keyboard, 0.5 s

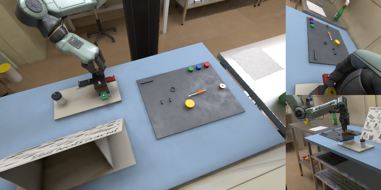R -215 458 418, 0 100 0, 94 0 -33, 17, tips 19 37 149, 31 72 150, 8 73 150, -14 52 67. Base. Camera 600, -4 85 53, 100 4 0

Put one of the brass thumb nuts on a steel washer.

> d1 f5 e33 x16 thumb 1 5 -2 index 0 -4 -1 middle -1 -2 -1
